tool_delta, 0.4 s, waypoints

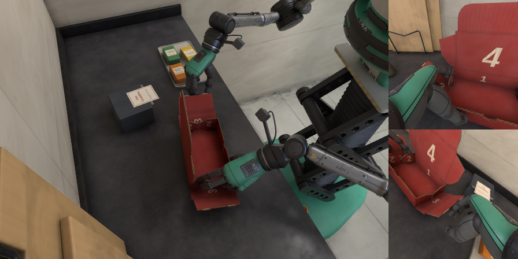R 25 678 682, 11 98 -18, -84 -1 -55, 21, tips 15 29 124, 23 65 125, 6 65 126, -10 40 66, -22 39 60. L 63 697 401, -45 80 39, 74 10 66, 96, tips 15 9 122, 24 -106 124, 6 -106 126, -10 -40 66, -22 -39 60. Base. Camera 743, 0 79 61, 100 0 0

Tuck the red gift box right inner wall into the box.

R533514485500500500501t500500500i500501500m500501499r500500500l500500500 L491503509496498497490t500499500i493516504m500500500r500500500l500500500 B500500500
